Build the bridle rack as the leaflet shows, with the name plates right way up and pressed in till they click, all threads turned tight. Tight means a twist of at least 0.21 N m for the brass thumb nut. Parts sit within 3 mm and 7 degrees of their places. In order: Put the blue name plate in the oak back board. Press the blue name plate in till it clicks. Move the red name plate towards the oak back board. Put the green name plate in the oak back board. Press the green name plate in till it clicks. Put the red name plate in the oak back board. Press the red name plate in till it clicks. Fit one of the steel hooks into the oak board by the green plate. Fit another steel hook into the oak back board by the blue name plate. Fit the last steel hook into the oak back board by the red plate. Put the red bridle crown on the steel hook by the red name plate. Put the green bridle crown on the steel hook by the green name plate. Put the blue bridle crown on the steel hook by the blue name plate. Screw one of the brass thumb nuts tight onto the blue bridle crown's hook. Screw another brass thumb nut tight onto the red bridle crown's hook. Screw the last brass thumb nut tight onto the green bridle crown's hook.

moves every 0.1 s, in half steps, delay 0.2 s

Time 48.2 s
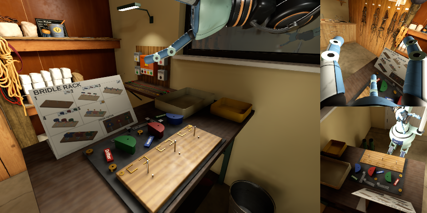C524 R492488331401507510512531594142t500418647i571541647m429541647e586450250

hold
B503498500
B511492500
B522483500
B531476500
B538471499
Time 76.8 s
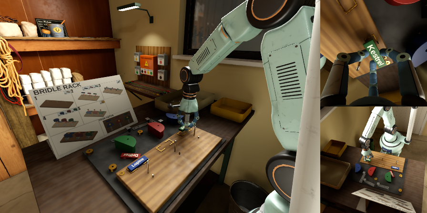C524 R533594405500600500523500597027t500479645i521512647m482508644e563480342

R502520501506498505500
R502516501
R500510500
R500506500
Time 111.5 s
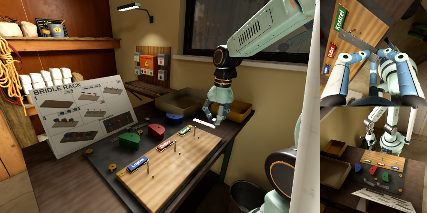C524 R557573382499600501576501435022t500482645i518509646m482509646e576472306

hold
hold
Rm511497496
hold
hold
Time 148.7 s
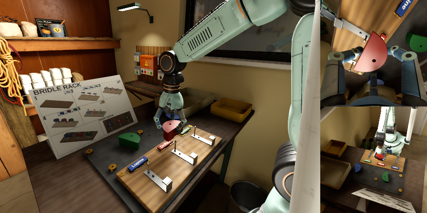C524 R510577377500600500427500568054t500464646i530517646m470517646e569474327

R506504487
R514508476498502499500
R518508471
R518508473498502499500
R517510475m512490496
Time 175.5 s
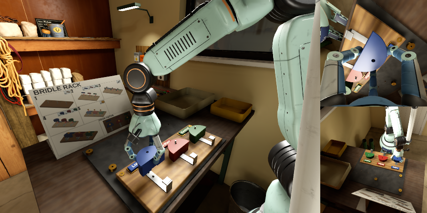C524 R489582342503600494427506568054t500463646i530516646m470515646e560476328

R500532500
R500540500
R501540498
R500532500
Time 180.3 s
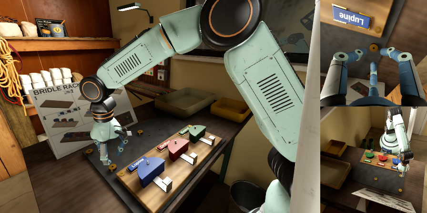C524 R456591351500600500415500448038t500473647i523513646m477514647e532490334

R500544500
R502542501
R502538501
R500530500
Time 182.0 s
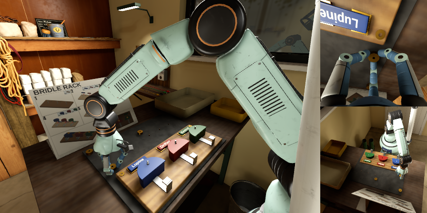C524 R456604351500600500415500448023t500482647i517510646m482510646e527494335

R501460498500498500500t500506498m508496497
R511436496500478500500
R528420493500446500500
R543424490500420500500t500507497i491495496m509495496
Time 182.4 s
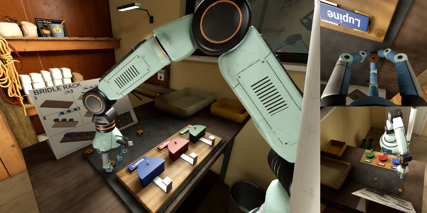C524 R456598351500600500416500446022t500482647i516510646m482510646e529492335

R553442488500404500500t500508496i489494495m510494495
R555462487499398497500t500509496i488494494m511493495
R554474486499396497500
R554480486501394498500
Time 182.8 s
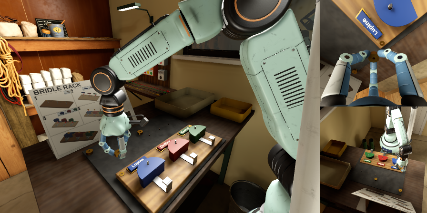C524 R466584349499600500463500407021t500483646i516510646m482510646e541484332

R554484486500394500500
R555490487500396500500
R554494489501396498500
R550496489501400498500i490493495m512495494
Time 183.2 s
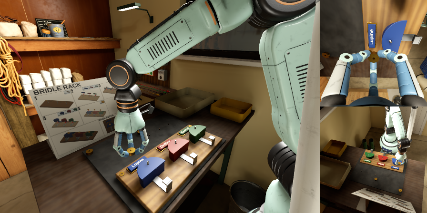C524 R477580345499600500539500408021t500483646i515510646m482510647e553479330

R546500489499410497500
R533502492498434499500
R515506496500470500500
R503508499t500507497i491495496m510495496
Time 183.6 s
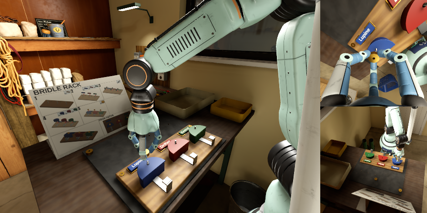C524 R488580343500600500589500455021t500483646i516510646m482510646e562476327

Rt500506498i492496497m508496497
R500502500
hold
Ri492495496
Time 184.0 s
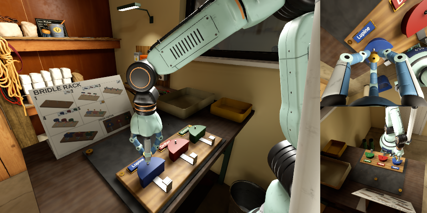C524 R489581343500600500592500461022t500483647i516510647m482510646e563475327

hold
hold
R498512504
R496524507
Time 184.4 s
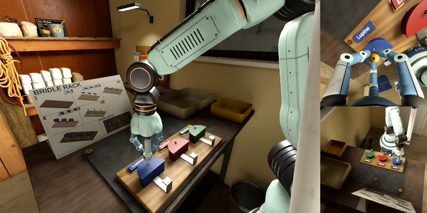C524 R489581343500600500592500461022t500483647i516510647m482511647e563475327

R498522504
R501514498
R502510496
R501508498
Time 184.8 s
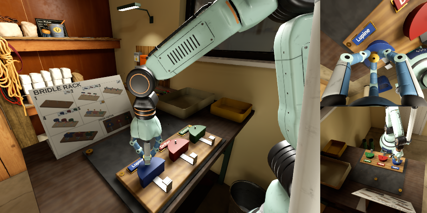C524 R489585343500600500592500461022t500483647i516510647m482511647e561476328

hold
R500502500
hold
hold
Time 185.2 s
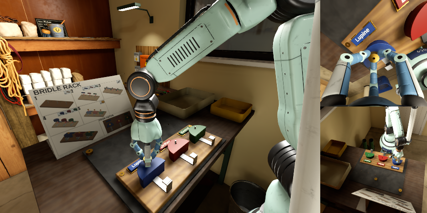C524 R489586343500600500592500461022t500483647i516510647m482511647e560476328

R500504500
R500508500
R500506500
R500502500500508500500
R500502500500546500500
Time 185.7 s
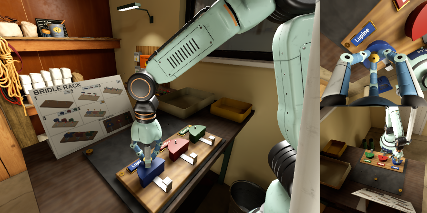C524 R489587343500600500592500461022t500483647i516510647m482511647e560476328

R500502500500588500500
R500502500500608500500
R500502500500612500500t499507497i489495495m509494496
R501502498500612500500t499508496i487494494m510493495
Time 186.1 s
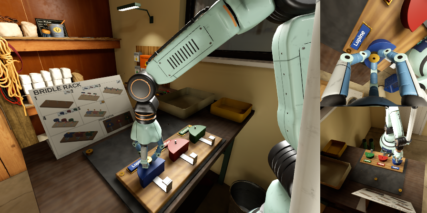C524 R489588343500600500574500433022t500483647i517510647m482511647e560476328

R501502498500612500500
R500502500500612500500
R498502499499612502500i487495494
R498500499499612502500
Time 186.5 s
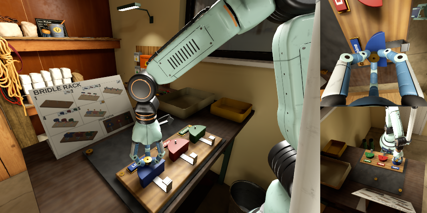C524 R489588343500600500500500400021t500483646i517510646m483511646e560476328

R498500499500612500500
R498502499500612500500
R498502499500612500500
R498500499500612500500
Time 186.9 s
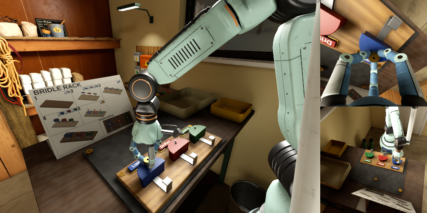C524 R490588343500600500426500433021t500483646i517510646m483511646e560476328

R497500501500612500500
R497502501500612500500
R497502501500612500500
R497500501500612500500
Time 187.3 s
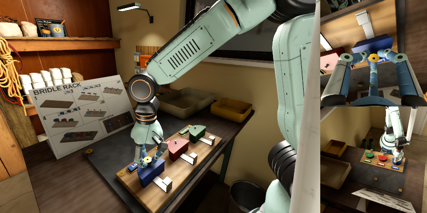C524 R489588342500600500400500510021t500483646i516510646m483511646e560476328

R497500501502612501500
R497500501502614501500
R497500501500614500500
R499502502499612502500
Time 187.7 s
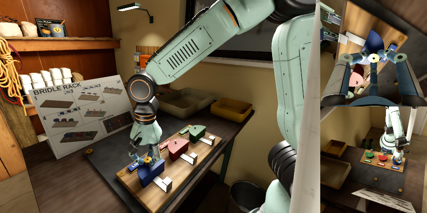C524 R489588342500600500440500580021t500483646i516510646m482510646e560476328

R499502502502612501500
R499500502500612500500
R499500502500610500500
R499500502500612500500
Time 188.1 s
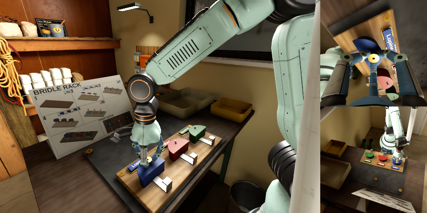C524 R489588342500600500521500598021t500483646i516510646m482510646e559476328

R499500502500612500500
R501500503502612501500
R502500501502606501500
R500500500500566500500
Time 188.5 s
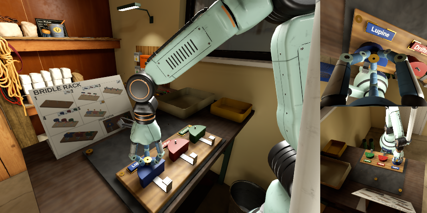C524 R489588343500600500586500551021t500483646i516510646m482511646e559476328

hold
Rt499507497i490496496m509495496
Rt499505498i492497497m507496497
Rt500504499i494498498m506497498
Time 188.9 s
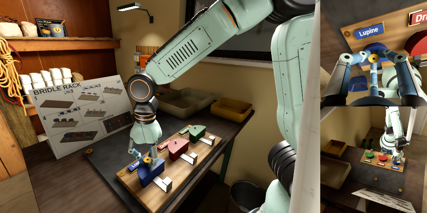C524 R489588343500600500600500503021t500483646i516510646m482511646e559476328

R500502500500498500500t500501499i498499499m502499499
R500502500500490500500t500499500i501500500m499500500
R500502500500452500500t500497500i502501500m497501500
R499500497500412500500t500495500i504502500m496502500
R499500497500392500500
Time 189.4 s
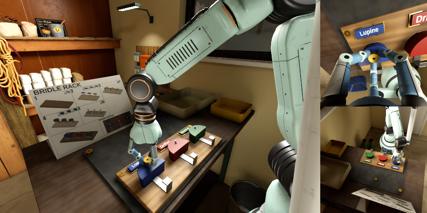C524 R489588343500600500600500506023t500482646i517511647m481511647e559476328

R500500500500388500500t500496500m499501500
R500500500500388500500i502500500m501500500
R501500498500390500500t500498500m501500500
R501500498500388500500
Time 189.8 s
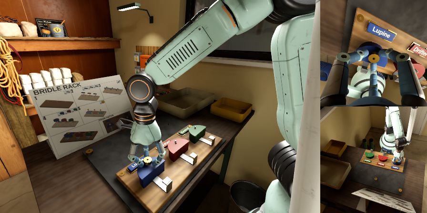C524 R489588343500600500570500572032t500477646i520513647m477513647e559476328

R500500500500388500500
R500500500500388500500
R503500499500390500500
R503500499500388500500
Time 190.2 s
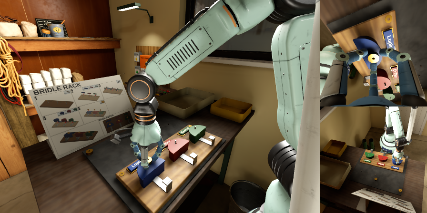C524 R489588342500600500493500600033t500475646i521512647m478513647e559476328

R502500501501388498500
R500500500501390498500
R500500500498388499500
R502500501498388499500
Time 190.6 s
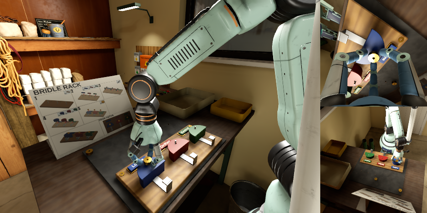C524 R489588342500600501422499562033t500475646i521512647m478513647e560476328

R501500503500388500500
R500500500500388500500
R500500500500388500500
R499500502500388500500
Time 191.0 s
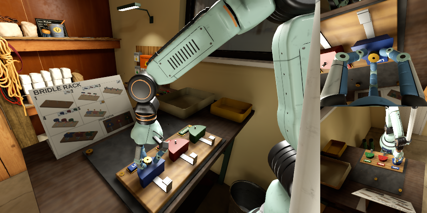C524 R489588343500600500401500484033t500475646i521512647m478513647e560476328

R501500503500388500500
R499500502500388500500
R500500500502388501500
R500500500502388501500
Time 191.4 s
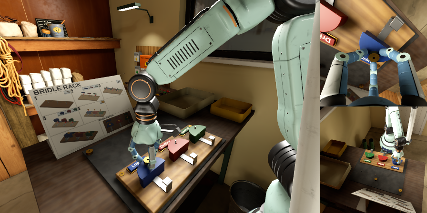C524 R489588343500600500445500416033t500475646i521512647m478513647e560476328

R500498500500388500500
R497500501500388500500
R497500501500388500500
R500500500500388500500
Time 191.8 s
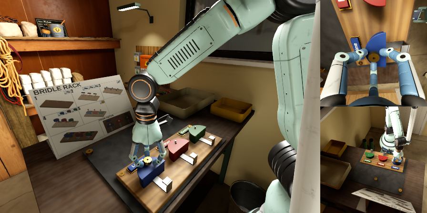C524 R489588343500600500526500403033t500475646i521512647m478513647e560476328

R500500500500398500500
R500500500500436500500
R500500500500476500500
hold
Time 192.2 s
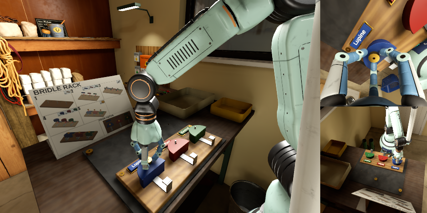C524 R489588343500600500588500452033t500475646i521512647m478513647e560476328

hold
Rt500505500i496497500m504497500
R500500500500504500500
R500500500500506500500i496497500m504497500
R500500500500512500500t500505500i495498500m502499500
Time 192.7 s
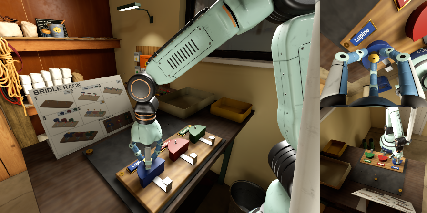C524 R489588343500600500592500462032t500476646i521512647m479512647e560476328

R500500500500548500500t500502499i497498498m504498498
R500500500500590500500t500504498i494497497m507496497
R500500500500608500500i493497496m508495496
R500498500500612500500t500504498i492498496
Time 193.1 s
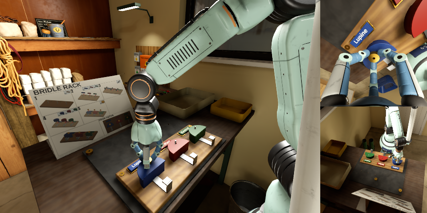C524 R489588343500600500584500446024t500481647i517509647m481511647e560476328

R500498500500612500500t500505498i490498496m508494496
R500498500500612500500i489498495m509493495
R501498498500612500500t500506497i488498495
R501498498500612500500m509492495
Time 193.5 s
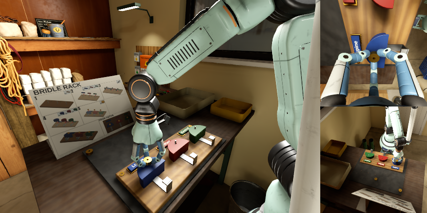C524 R489588343500600500518500402022t500482646i517508646m483511646e560476328

R498498499500612500500
R498498499500612500500m509493495
R498498499500612500500
R498498499500610500500
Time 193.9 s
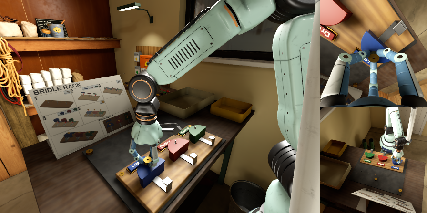C524 R489588343500600500440500420021t500482645i517508646m483510646e560476328

R498498499500610500500
R498498499500612500500
R497498501500612500500
R497498501500614500500i489499495
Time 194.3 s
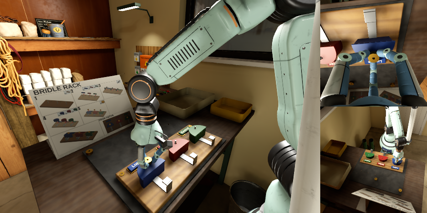C524 R489588342500600500400500491021t500482646i516508646m483510646e560476328

R497498501499614502500
R499498502499612502500
R499498502500612500500i490500496
R499498502500612500500
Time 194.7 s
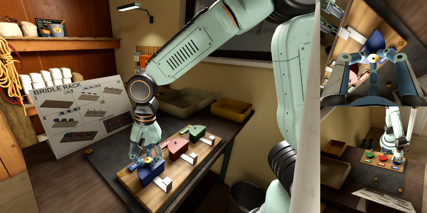C524 R489588342500600500427500568021t500481646i516508645m482509646e559476328

R499498502500612500500
R499498502500612500500
R499498502500610500500
R500498500502612501500
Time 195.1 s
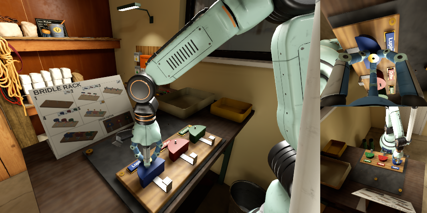C524 R489588342500600500501500600021t500481646i515509645m482509646e559476328

R500498500502612501500
R499498502500612500500
R501498503500612500500
R502498501500604500500
